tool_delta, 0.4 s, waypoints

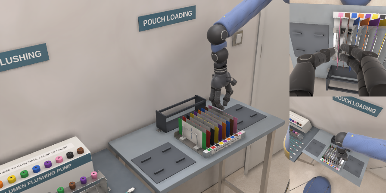R 342 706 1314, 11 99 5, -82 12 -57, 12, tips 0 -18 177, 15 16 178, -15 16 178. Base. Camera 859, -3 44 90, 100 6 0

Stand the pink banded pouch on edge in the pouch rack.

R527530432491500500507t500497500i500504500m500503500 B500500500
